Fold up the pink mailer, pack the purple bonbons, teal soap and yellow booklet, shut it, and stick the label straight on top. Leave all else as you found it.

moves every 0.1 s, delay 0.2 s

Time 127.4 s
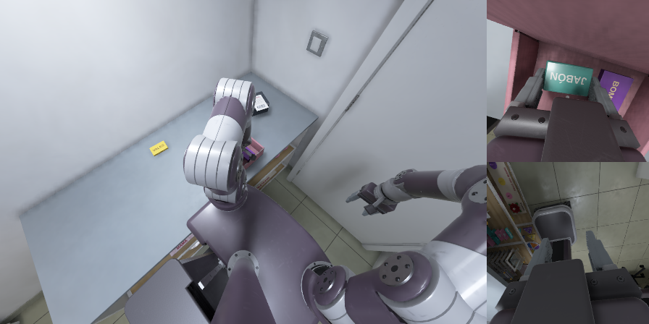C564 R612663282494600494571500429060e588549257 L482689351471595514563508577074e494567324

L500500499
hold
hold
L500495499
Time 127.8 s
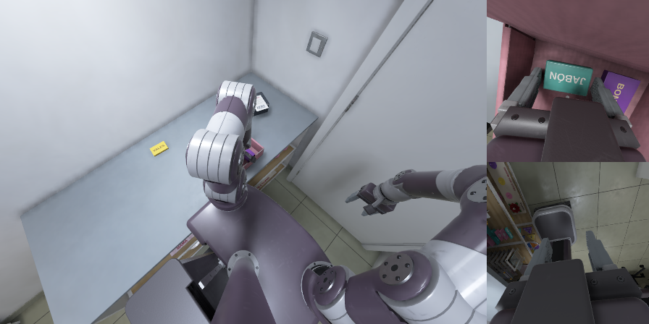C564 R612663282494600494571500429060e588549257 L482692351471595514564508577086e495570325

L500474498
L501453497
L498443491499498499500
L494446483497495498497
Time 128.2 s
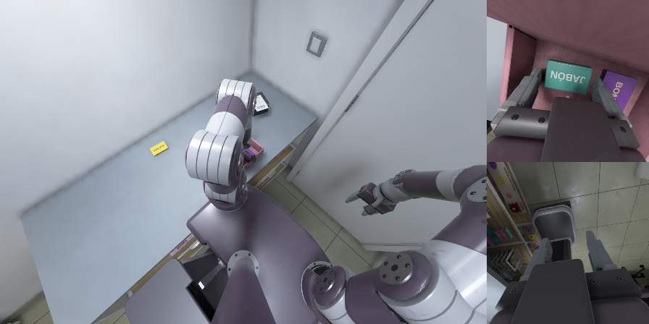C564 R612663282494600494571500429060e588549257 L482688351471595514564508577086e495566324

L484460469494491496500
L475475455491486494500
L470483448490484493500
L468485447490483493500
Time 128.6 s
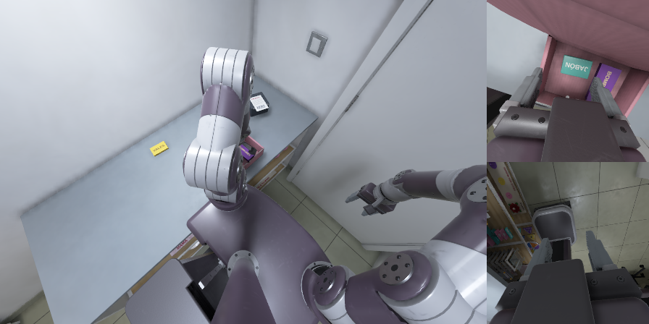C563 R612663282493600494571500429060e588549257 L480667344474596510559508580083e491546316

L465485450491481493500
L461485457492480494500e470485485
L454485473496479496500e474491479
Re498502498 L448485490500479498500e477496482
